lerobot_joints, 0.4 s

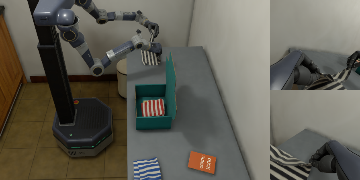R joints -7 27 -10 83 16 -58 16, 602 -3 918, 14 42 -90, 98 10 20, 0, tips 12 47 124, 23 49 125, 3 52 127, -12 49 120, -27 49 110. L joints 44 43 -44 42 113 -68 -37, 608 225 910, 1 -90 -43, -96 11 -26, 0, tips 14 -39 125, 21 -51 126, 4 -49 125, -13 -47 122, -28 -49 109. Torso joints 610. Base. Camera 399 -1558 2044, 3 72 -69, 100 -4 0
{"right_j1.pos": -6.8, "right_j2.pos": 27.4, "right_j3.pos": -10.2, "right_j4.pos": 83.1, "right_j5.pos": 16.0, "right_j6.pos": -57.6, "right_j7.pos": 16.3, "right_grip.pos": 0, "right_thumb_x.pos": 11.9, "right_thumb_y.pos": 47.3, "right_thumb_z.pos": 123.6, "right_index_x.pos": 23.0, "right_index_y.pos": 48.8, "right_index_z.pos": 125.2, "right_middle_x.pos": 3.2, "right_middle_y.pos": 51.9, "right_middle_z.pos": 126.5, "right_ring_x.pos": -12.5, "right_ring_y.pos": 49.1, "right_ring_z.pos": 120.2, "right_little_x.pos": -27.1, "right_little_y.pos": 49.4, "right_little_z.pos": 109.5, "left_j1.pos": 44.5, "left_j2.pos": 43.4, "left_j3.pos": -44.1, "left_j4.pos": 42.2, "left_j5.pos": 112.5, "left_j6.pos": -67.8, "left_j7.pos": -36.9, "left_grip.pos": 0, "left_thumb_x.pos": 13.6, "left_thumb_y.pos": -38.6, "left_thumb_z.pos": 125.1, "left_index_x.pos": 20.7, "left_index_y.pos": -50.9, "left_index_z.pos": 125.8, "left_middle_x.pos": 4.3, "left_middle_y.pos": -48.5, "left_middle_z.pos": 125.3, "left_ring_x.pos": -12.6, "left_ring_y.pos": -46.6, "left_ring_z.pos": 121.9, "left_little_x.pos": -27.6, "left_little_y.pos": -48.7, "left_little_z.pos": 109.5, "t1.pos": 610.1, "forward.pos": 0.0, "left.pos": 0.0, "turn_left.pos": 0.0}

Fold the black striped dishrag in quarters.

{"right_j1.pos": -7.2, "right_j2.pos": 23.6, "right_j3.pos": -11.2, "right_j4.pos": 86.7, "right_j5.pos": 14.0, "right_j6.pos": -54.7, "right_j7.pos": 14.7, "right_grip.pos": 0, "right_thumb_x.pos": 16.9, "right_thumb_y.pos": 62.9, "right_thumb_z.pos": 117.0, "right_index_x.pos": 19.9, "right_index_y.pos": 37.9, "right_index_z.pos": 121.0, "right_middle_x.pos": 4.2, "right_middle_y.pos": 44.1, "right_middle_z.pos": 122.2, "right_ring_x.pos": -12.5, "right_ring_y.pos": 49.2, "right_ring_z.pos": 120.2, "right_little_x.pos": -27.0, "right_little_y.pos": 49.4, "right_little_z.pos": 109.5, "left_j1.pos": 46.1, "left_j2.pos": 41.9, "left_j3.pos": -43.5, "left_j4.pos": 44.3, "left_j5.pos": 111.5, "left_j6.pos": -69.7, "left_j7.pos": -44.5, "left_grip.pos": 0, "left_thumb_x.pos": 16.5, "left_thumb_y.pos": -59.9, "left_thumb_z.pos": 116.9, "left_index_x.pos": 19.5, "left_index_y.pos": -37.8, "left_index_z.pos": 120.1, "left_middle_x.pos": 4.7, "left_middle_y.pos": -43.2, "left_middle_z.pos": 122.4, "left_ring_x.pos": -12.6, "left_ring_y.pos": -46.6, "left_ring_z.pos": 121.9, "left_little_x.pos": -27.5, "left_little_y.pos": -48.6, "left_little_z.pos": 109.5, "t1.pos": 610.1, "forward.pos": 0.0, "left.pos": -0.1, "turn_left.pos": 0.0}
